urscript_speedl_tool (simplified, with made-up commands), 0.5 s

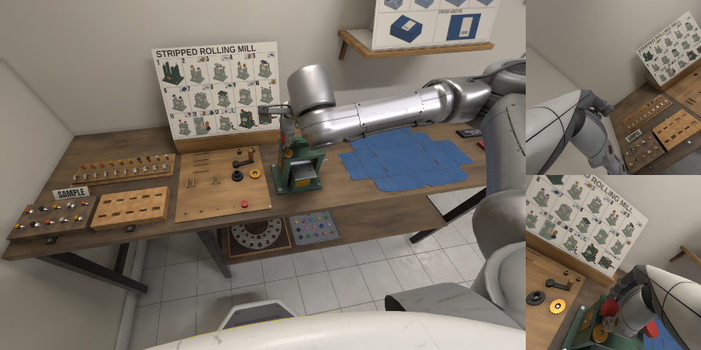R 70 400 457, 0 100 0, 0 0 100, 26, tips 15 29 134, 26 71 136, 7 70 135, -12 47 60. L -569 152 219, 0 100 0, 16 0 -99, 104, tips 9 10 133, 25 -112 135, 6 -113 135, -11 -113 131. Base. Head -9 51. Camera 598, 0 78 62, 100 0 0

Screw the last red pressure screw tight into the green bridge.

right: speedl(in_tool([0.000, -0.001, 0.001, 0.01, -0.01, -1.94]), a=5)
right: rq_move(180)
right: set_thumb([-0.003, -0.034, 0.008])
right: set_index([0.002, 0.018, 0.004])
right: set_middle([0.003, 0.016, 0.005])
right: set_ring([0.000, 0.000, 0.000])
left: speedl(in_tool([0.001, 0.000, 0.000, 0.00, 0.00, 0.00]), a=5)
left: rq_move(0)
left: set_thumb([0.000, 0.000, 0.000])
left: set_index([0.000, 0.000, 0.000])
left: set_middle([0.000, 0.000, 0.000])
left: set_ring([0.000, 0.000, 0.000])
set_base([0.000, 0.000, 0.002])
set_head([0.00, 0.00])
